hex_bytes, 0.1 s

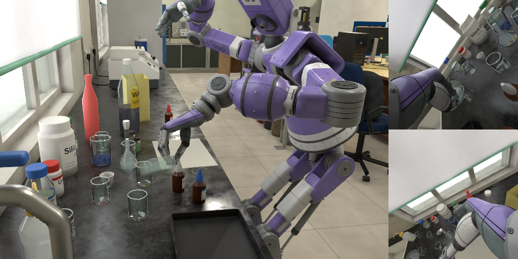R -73 36 1260, -4 57 -82, -91 32 26, 96, tips 15 -12 123, 21 106 124, 4 106 125, -13 107 122. L -51 358 813, -11 93 -36, 98 16 10, 0, tips 18 -40 124, 21 -54 126, 5 -48 122, -13 -51 122. Camera 1302, 1 32 95, 100 -2 0

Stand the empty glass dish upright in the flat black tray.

80080080080080080000080080080080080080080080080080080080073A89F86C82C89574BFFF800800800800800800800800800800800800
